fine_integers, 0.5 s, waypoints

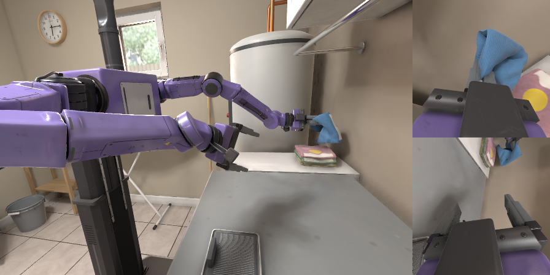R 511 -107 1042, 66 62 -43, 31 29 90, 94. L 839 313 1048, 100 -1 -5, -5 -50 -86, 10. Base. Camera 514 -628 1222, -22 94 -25, 98 21 -6
51148,-10700,104166,9318,21543,13654,9380,83910,31302,104769,-16267,9511,-15626,992,0,0,0

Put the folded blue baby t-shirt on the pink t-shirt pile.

51135,-10679,104161,9316,21543,13655,9380,87155,31297,103139,-13084,12518,-12106,787,16,0,0
